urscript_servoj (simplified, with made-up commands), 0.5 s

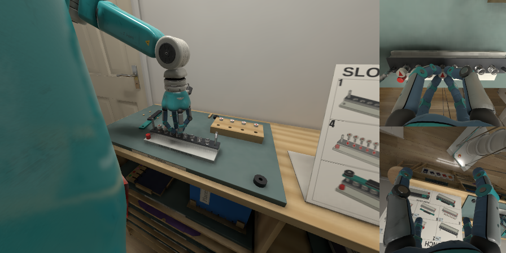R joints 127 60 -104 112 -55 75 155, 383 -167 317, 0 0 -100, 0 100 0, 126, tips 0 -73 123, 72 0 123, 0 72 123, -72 0 123. L joints 51 94 -74 132 -102 66 39, 304 393 73, 1 1 -100, 97 -25 1, 12, tips 0 12 123, 12 0 123, 0 -13 123, -12 0 123. Torso joints 493. Base. Head 55 28. Camera 129 75 275, 51 72 -47, 82 -57 0
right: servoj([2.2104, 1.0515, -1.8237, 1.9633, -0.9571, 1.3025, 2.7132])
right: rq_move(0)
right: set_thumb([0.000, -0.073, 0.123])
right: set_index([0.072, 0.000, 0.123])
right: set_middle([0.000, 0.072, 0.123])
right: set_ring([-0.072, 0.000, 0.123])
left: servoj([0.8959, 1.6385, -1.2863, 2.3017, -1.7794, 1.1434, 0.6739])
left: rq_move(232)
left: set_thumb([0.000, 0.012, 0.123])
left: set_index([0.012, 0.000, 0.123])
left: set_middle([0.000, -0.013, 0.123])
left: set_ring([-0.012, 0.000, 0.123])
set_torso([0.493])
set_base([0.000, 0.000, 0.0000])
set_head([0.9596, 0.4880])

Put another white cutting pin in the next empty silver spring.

left: servoj([0.8961, 1.6364, -1.2863, 2.3009, -1.7800, 1.1438, 0.6749])
left: rq_move(221)
left: set_thumb([0.000, 0.016, 0.123])
left: set_index([0.016, 0.000, 0.123])
left: set_middle([0.000, -0.016, 0.123])
left: set_ring([-0.015, 0.000, 0.123])
set_base([0.000, 0.000, 0.0003])
set_head([0.9576, 0.4877])
